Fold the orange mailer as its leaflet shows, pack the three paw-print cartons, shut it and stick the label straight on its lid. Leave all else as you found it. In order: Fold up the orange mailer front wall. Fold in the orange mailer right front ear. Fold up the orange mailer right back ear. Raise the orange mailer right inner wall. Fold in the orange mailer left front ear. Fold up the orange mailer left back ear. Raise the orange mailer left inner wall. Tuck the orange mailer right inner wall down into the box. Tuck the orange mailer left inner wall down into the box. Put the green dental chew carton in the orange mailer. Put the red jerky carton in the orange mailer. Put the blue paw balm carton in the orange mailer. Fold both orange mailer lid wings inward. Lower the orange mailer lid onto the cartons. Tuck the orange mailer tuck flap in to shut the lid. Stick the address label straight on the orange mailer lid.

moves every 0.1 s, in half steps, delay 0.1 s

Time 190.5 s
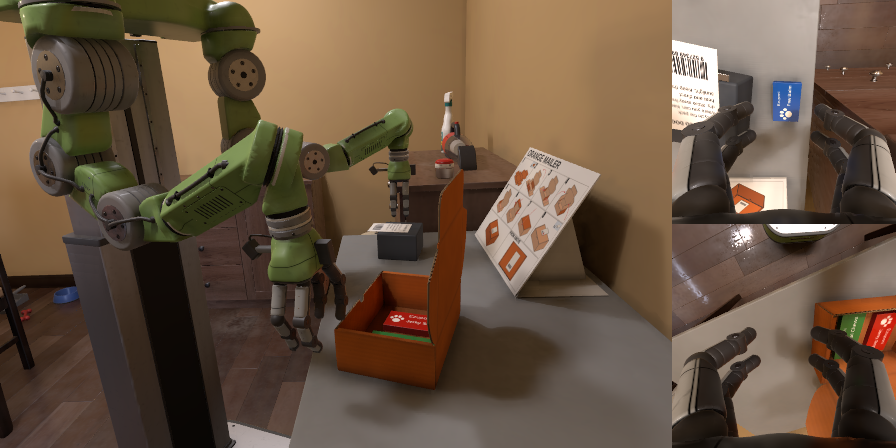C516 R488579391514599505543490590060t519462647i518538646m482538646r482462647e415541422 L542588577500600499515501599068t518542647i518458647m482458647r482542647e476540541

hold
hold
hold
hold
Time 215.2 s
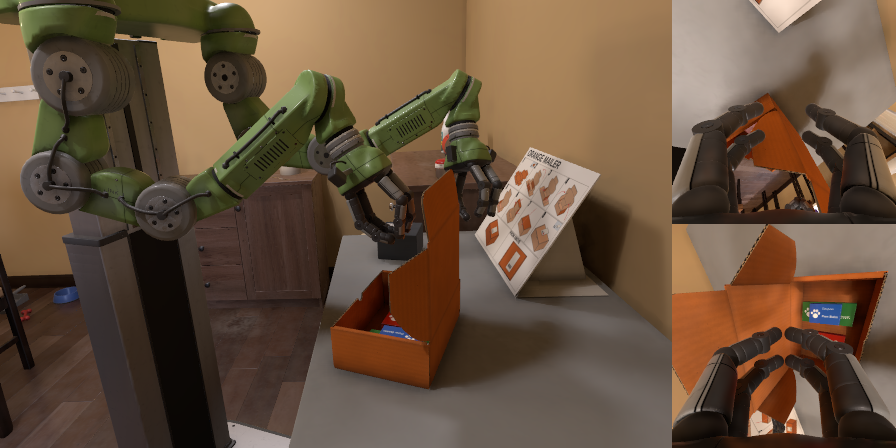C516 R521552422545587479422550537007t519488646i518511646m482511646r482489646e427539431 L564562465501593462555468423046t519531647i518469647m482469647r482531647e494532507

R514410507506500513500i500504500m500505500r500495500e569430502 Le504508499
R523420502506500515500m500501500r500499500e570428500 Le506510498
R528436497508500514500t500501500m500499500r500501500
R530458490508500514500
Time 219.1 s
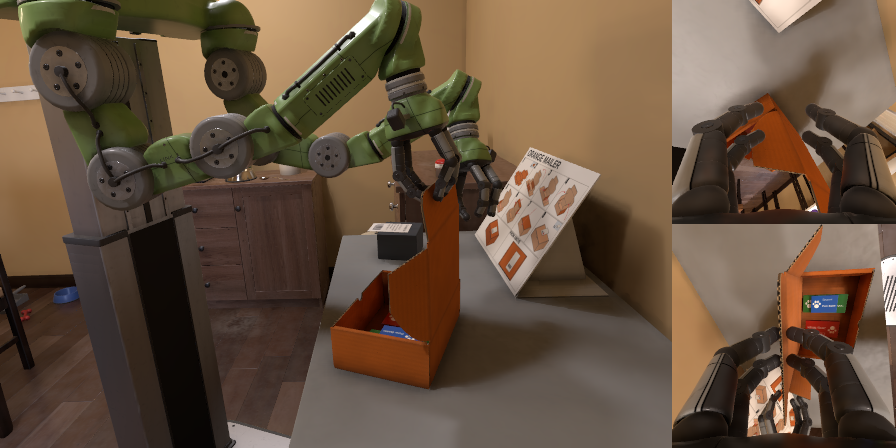C516 R536538418522597489412525541003t519491647i518510647m482509647r482490647e454515427 L565562465501593462555468423046t519531647i518469647m482469647r482531647e494533507

Rt500506497i500490496m500489495r500510496
Rt500519489i500473483m500472482r500527483
Rt500530479i500460468m500459467r500541468
Rt500532477i500458465m500457463r500543464
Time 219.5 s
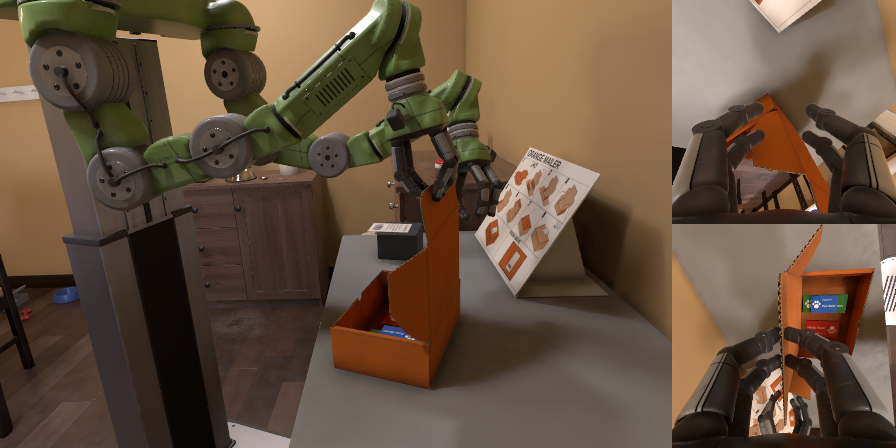C516 R536539418522597489412524541000t519494646i518506646m482506646r482494646e454515427 L565562465501593462555468423046t519531647i518469647m482469647r482531647e494533507

Rm500457464
Rr500542465
hold
R496496501
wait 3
R490500503493502483500
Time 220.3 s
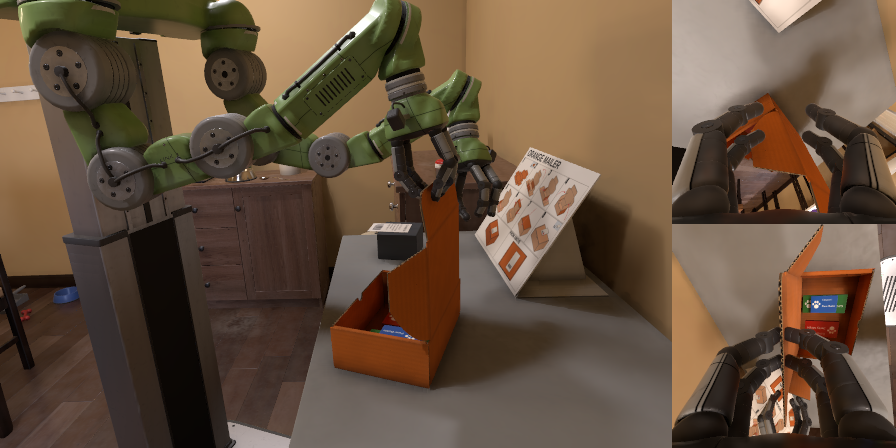C516 R536538418522597489412524541000t519494646i518506646m482506646r482494646e454515427 L565562465501593462555468423046t519531647i518469647m482469647r482531647e494533507

R485504506485502467500
R477508508481500460500
R475506509481500460500
R476510511481500460500
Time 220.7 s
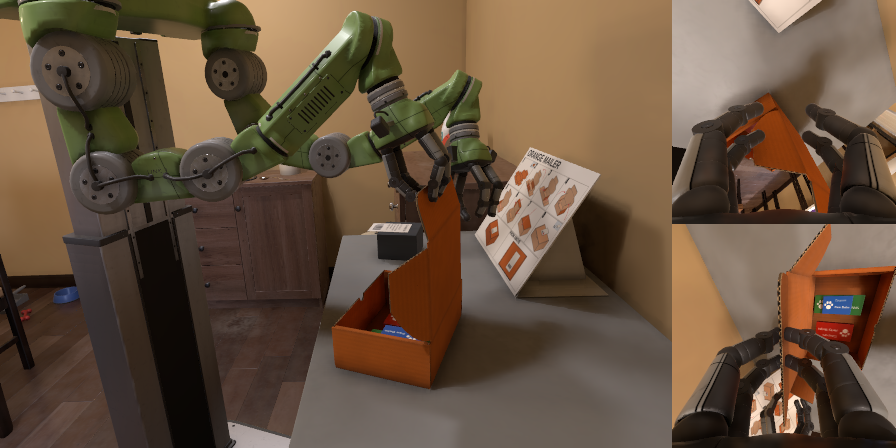C516 R534539419539590481419544538000t519494645i518506645m482506646r482494646e446527430 L565562465501593462555468423046t519531647i518469647m482469647r482531647e494533507

R478512510481500460500
R478516510481500460500i500459468m500458466
R477520508480500458500
R477524508480500458500
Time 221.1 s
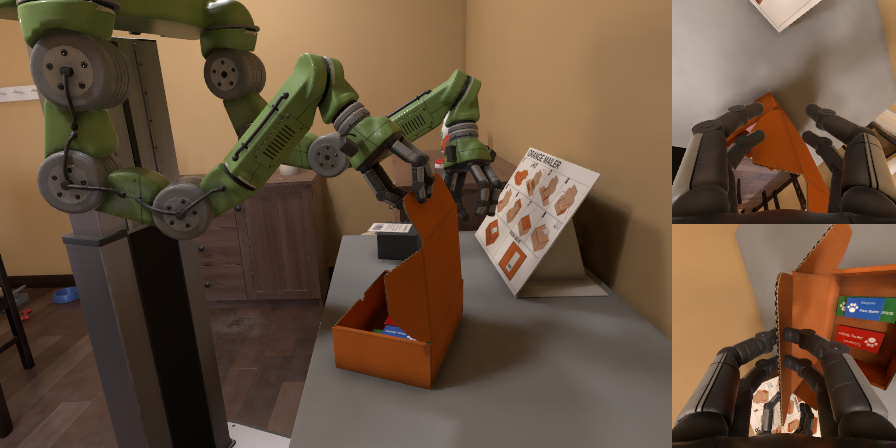C516 R530541421563572470435570531000t519493646i518505645m482505645r482493646e430543433 L564562465501593462555468423046t519531647i518469647m482469647r482531647e494533507

R479528508481500460500
R481532507481500460500
R483538505481500460500
R486544504484500463500
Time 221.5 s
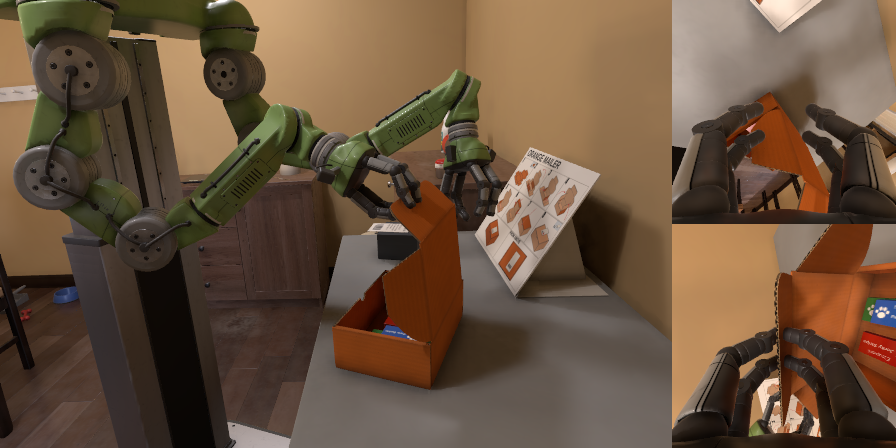C516 R526545423582542461462591518000t519493646i518505645m482505645r482493646e407557430 L564561465501593462555468423046t519531647i518469647m482469647r482531647e494533507

R492548502485500469500
R498552499486500473500
R501554498489500476500
R501550498491500482500
